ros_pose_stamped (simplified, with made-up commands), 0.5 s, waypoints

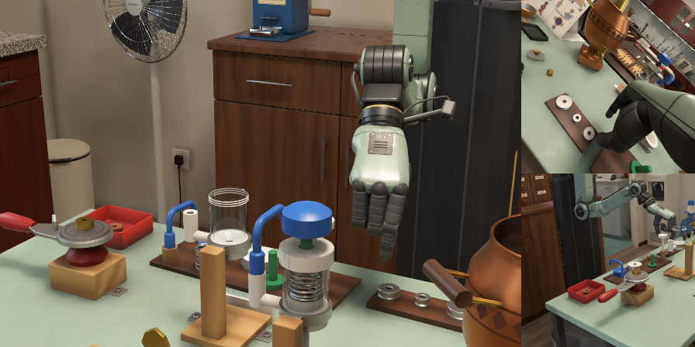R 431 231 104, 2 1 -100, 82 57 2, 21, tips 19 28 149, 20 85 150, 8 52 89, -14 48 79. Camera 1268 853 563, -65 -69 -33, -73 69 0
pose: {position: {x: 0.4308, y: 0.2307, z: 0.1039}, orientation: {x: 0.461, y: 0.887, z: 0.008, w: 0.006}}
gripper: {position: 0.0210}
thumb: {thumb_x: 0.0193, thumb_y: 0.0282, thumb_z: 0.1488}
index: {index_x: 0.0200, index_y: 0.0845, index_z: 0.1502}
middle: {middle_x: 0.0082, middle_y: 0.0521, middle_z: 0.0890}
ring: {ring_x: -0.0138, ring_y: 0.0485, ring_z: 0.0794}

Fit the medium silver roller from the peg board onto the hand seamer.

pose: {position: {x: 0.4231, y: 0.2330, z: 0.0304}, orientation: {x: 0.461, y: 0.887, z: 0.000, w: 0.000}}
gripper: {position: 0.0268}
thumb: {thumb_x: 0.0193, thumb_y: 0.0248, thumb_z: 0.1488}
index: {index_x: 0.0190, index_y: 0.0879, index_z: 0.1502}
middle: {middle_x: 0.0081, middle_y: 0.0525, middle_z: 0.0889}
ring: {ring_x: -0.0138, ring_y: 0.0485, ring_z: 0.0795}
